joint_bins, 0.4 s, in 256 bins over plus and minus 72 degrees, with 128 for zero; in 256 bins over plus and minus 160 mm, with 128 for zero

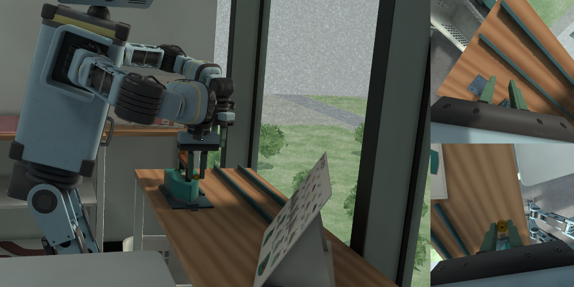R joints 86 68 -86 129 77 -85 -34, 341 -293 952, 0 0 -100, -100 -10 0, 22. L joints 99 41 -101 99 85 -77 -84, 471 208 933, 0 0 -100, 60 -80 0, 28. Torso joints 496. Base. Camera 160 -1873 1394, 14 97 -21, 99 -13 6

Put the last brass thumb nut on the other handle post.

132 102 129 129 131 118 153 33 127 128 128 128 128 128 128 66 129 128 128 128
